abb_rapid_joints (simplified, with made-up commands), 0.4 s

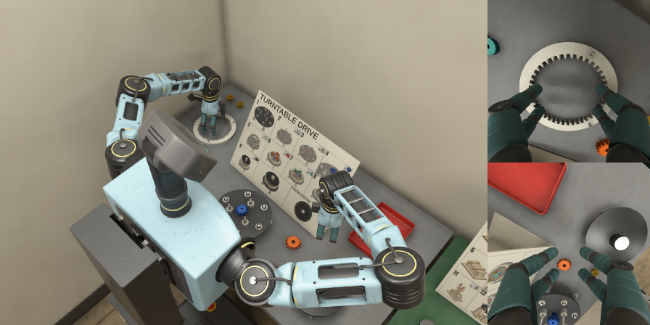R joints 115 53 -122 124 -84 72 35, 393 -189 151, 0 0 -100, -87 -50 0, 30, tips 19 -23 131, 19 23 131, -19 23 131, -19 -23 131. L joints 84 56 -109 65 98 -67 -147, 526 440 35, 0 0 -100, 90 43 -1, 75, tips 19 46 131, 19 -46 131, -19 -45 131, -19 46 131. Torso joints 672. Base. Camera -205 -506 1310, 42 45 -79, 70 -71 -4
T_ROB_R: MoveAbsJ [114.7,53.2,-122.2,123.6,-84.5,72.1,35.4], v10, fine, tool0;
T_ROB_R: g_MoveTo 29.7;
T_ROB_R: Set_thumb [18.6,-22.6,130.6];
T_ROB_R: Set_index [18.6,23.3,130.9];
T_ROB_R: Set_middle [-18.6,22.6,131.0];
T_ROB_R: Set_ring [-18.6,-22.6,131.0];
T_ROB_L: MoveAbsJ [83.8,56.4,-108.7,64.8,97.6,-67.1,-147.1], v10, fine, tool0;
T_ROB_L: g_MoveTo 75.3;
T_ROB_L: Set_thumb [18.5,45.6,131.3];
T_ROB_L: Set_index [18.6,-45.8,131.0];
T_ROB_L: Set_middle [-18.6,-45.4,131.1];
T_ROB_L: Set_ring [-18.6,45.8,131.0];
Set_torso [672.0];
Set_base [0.0,0.0,0.0];

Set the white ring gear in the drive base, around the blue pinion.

T_ROB_R: g_MoveTo 29.9;
T_ROB_R: Set_thumb [18.6,-22.5,130.6];
T_ROB_R: Set_index [18.6,23.8,130.9];
T_ROB_R: Set_middle [-18.6,22.4,131.1];
T_ROB_R: Set_ring [-18.6,-22.4,131.1];
T_ROB_L: MoveAbsJ [82.4,55.6,-108.6,63.7,97.7,-65.9,-147.4], v30, fine, tool0;
T_ROB_L: g_MoveTo 75.7;
T_ROB_L: Set_thumb [18.5,45.9,131.3];
T_ROB_L: Set_index [18.6,-46.3,131.0];
T_ROB_L: Set_middle [-18.6,-45.8,131.1];
T_ROB_L: Set_ring [-18.6,45.9,130.7];
Set_base [0.1,0.0,0.0];
